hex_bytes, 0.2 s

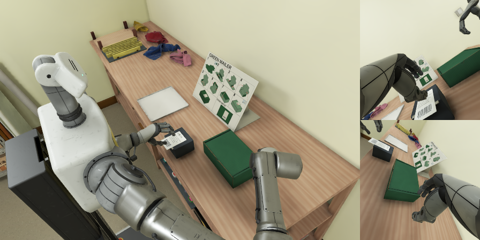R 213 842 585, -1 100 9, -3 -9 100, 54, tips 13 16 134, 25 86 135, 6 86 135, -11 86 132. L -169 863 817, 61 73 31, -66 68 -32, 45, tips 14 -20 134, 25 -81 135, 7 -81 135, -12 -81 131. Base. Camera 1016, -9 68 73, 99 13 0

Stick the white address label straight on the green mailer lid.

8068037FC8008008007BD8008008008008008008008008008008008007658857D88A67C47AD9C87FF81080C80081380080080F7FA800800800800800800
